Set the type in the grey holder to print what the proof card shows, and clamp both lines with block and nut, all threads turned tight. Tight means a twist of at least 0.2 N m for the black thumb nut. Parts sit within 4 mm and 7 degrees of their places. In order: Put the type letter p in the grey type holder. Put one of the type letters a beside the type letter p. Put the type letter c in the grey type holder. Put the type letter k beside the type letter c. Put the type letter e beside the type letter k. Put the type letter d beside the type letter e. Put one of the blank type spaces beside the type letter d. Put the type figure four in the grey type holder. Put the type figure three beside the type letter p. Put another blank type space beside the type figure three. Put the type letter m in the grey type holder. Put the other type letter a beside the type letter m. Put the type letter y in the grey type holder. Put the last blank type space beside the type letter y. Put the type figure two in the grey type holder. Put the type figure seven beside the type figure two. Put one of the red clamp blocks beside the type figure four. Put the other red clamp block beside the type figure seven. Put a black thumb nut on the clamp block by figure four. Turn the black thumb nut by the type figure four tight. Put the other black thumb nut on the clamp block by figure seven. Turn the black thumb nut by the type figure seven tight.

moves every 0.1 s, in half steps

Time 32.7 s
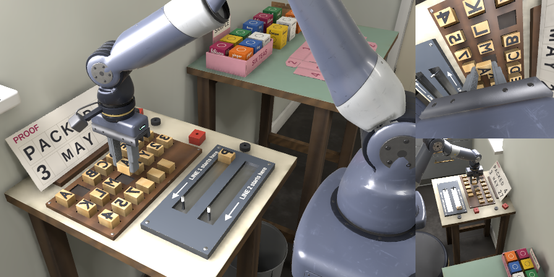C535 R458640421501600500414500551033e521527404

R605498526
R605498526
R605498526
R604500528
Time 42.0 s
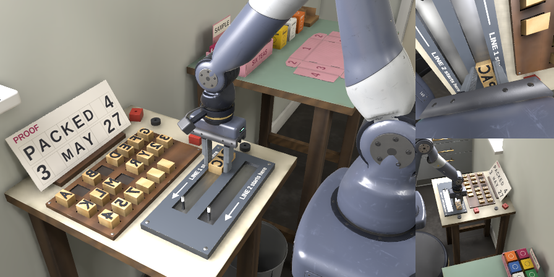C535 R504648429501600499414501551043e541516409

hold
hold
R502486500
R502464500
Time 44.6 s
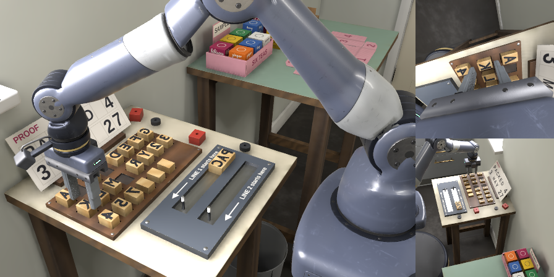C535 R439644398502600500414501551044e508538394

R502512500
R500526500
R500524500
R502512500
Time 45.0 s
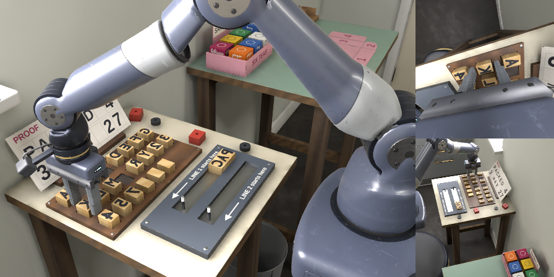C535 R438648398502600500414502551044e506540394

hold
hold
R502498502500500502481
hold
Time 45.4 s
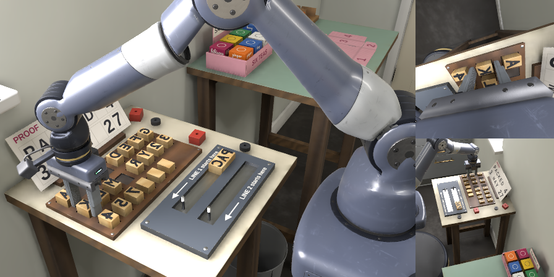C535 R438649398501600500414501551040e506540394

R502498500
hold
hold
hold
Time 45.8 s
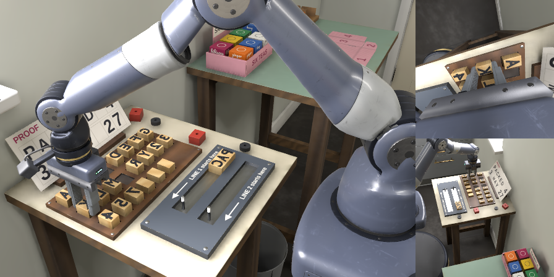C535 R438649398501600500414501551033e506540394

R502474500
R507452504
R530456513
R557472522
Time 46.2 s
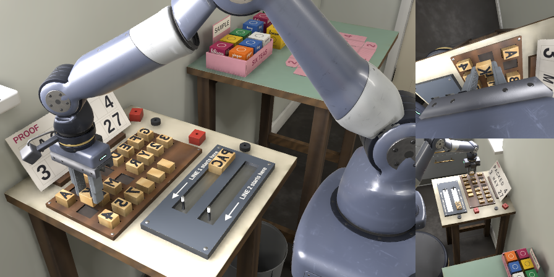C535 R442641400501600500414501551033e510535394

R579486533
R594494540
R600498542
R600498540
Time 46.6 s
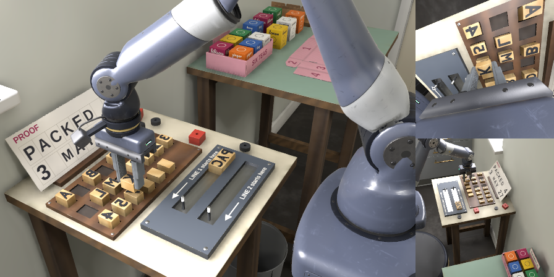C535 R460640407500600499414501551033e522525398

R602498540
R601498542
R600500542
R598500541
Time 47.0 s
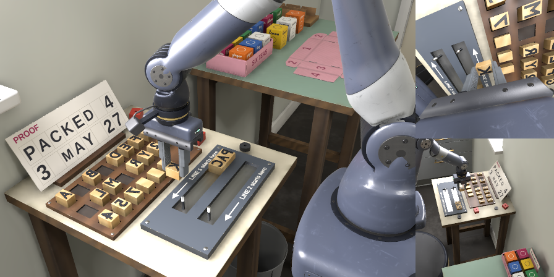C535 R484640417500600499414501551033e535517401

R592502538
R579504531
R557508522
R536510516
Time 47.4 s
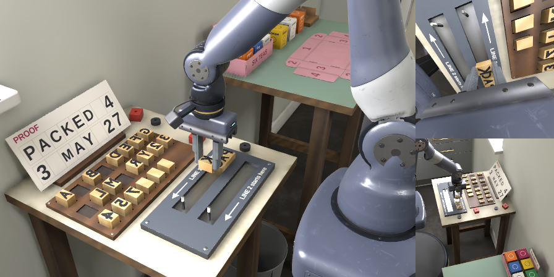C535 R499641423500600499414501551033e544514403

R519518508500498498500
R505526503
R502524502
R502514502
